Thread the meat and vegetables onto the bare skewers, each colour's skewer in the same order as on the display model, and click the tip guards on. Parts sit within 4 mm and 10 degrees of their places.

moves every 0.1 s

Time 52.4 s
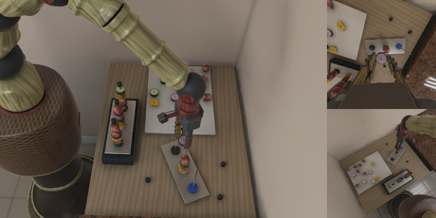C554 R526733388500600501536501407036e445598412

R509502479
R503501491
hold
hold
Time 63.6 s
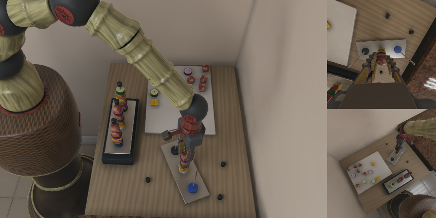C554 R528750385499600500535501406029e454609408

hold
hold
hold
hold
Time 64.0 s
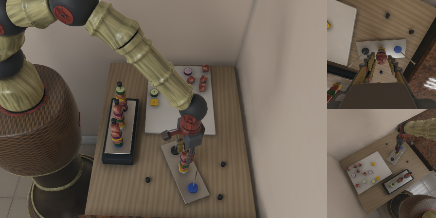C554 R528750385500600500535500406040e453609408

hold
R499485501
R498471502
R499456504
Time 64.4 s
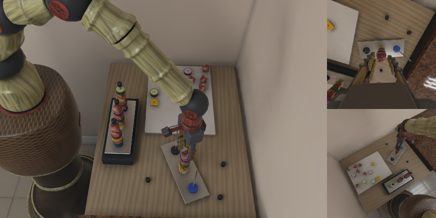C554 R528743385500600500535500406041e451606409

R497453511
R499465527500501500500
R498486544500502500500
R498505554500504500500
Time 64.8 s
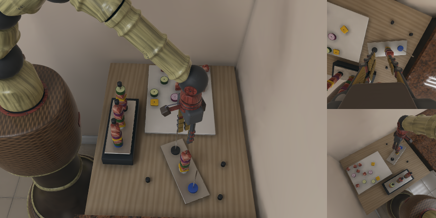C554 R527731395500600500534500406040e445598415

R498514554500506500500
R497518553500507500500
R497518552501507500500
R497517552501506500500
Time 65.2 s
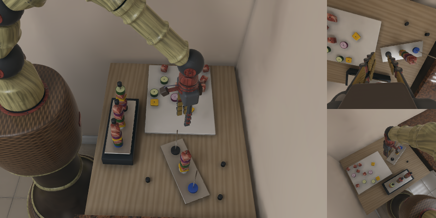C554 R527740420500600499524499403040e447599425

R497518552501506500500
R498518552501507500500
R498518552501507500500
R498518552501507500500
